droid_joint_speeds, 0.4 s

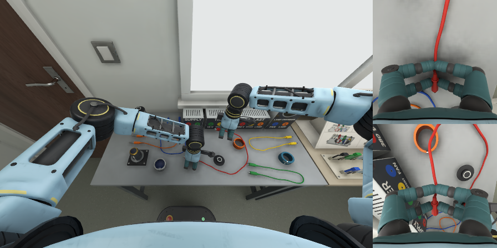R joints 100 46 -113 106 92 -73 -105, 457 -181 101, 0 0 -100, -96 28 0, 0, tips 19 -4 107, 19 7 107, -19 11 107, -19 -11 107. L joints 82 7 -114 94 79 -66 76, 368 -32 -11, 0 0 -100, -97 26 0, 0, tips 19 5 106, 19 -6 106, -19 -11 106, -19 11 106. Torso joints 680. Base. Head 0 52. Camera 128 -1 593, 62 0 -79, 0 -100 0

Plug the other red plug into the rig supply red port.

[0.27, 0.36, 0.12, 0.26, 0.16, -0.31, -0.12, 1.00, 0.000, 0.000, 0.000, 0.000, 0.000, 0.000, 0.000, 0.000, 0.000, 0.000, 0.000, 0.000, 0.27, 0.11, 0.26, 0.29, 0.22, -0.28, 0.06, 1.00, 0.000, 0.000, 0.000, 0.000, -0.001, 0.003, 0.000, -0.002, 0.004, 0.000, 0.000, 0.000, 0.001, 0.000, 0.000, 0.000, 0.00, 0.00]
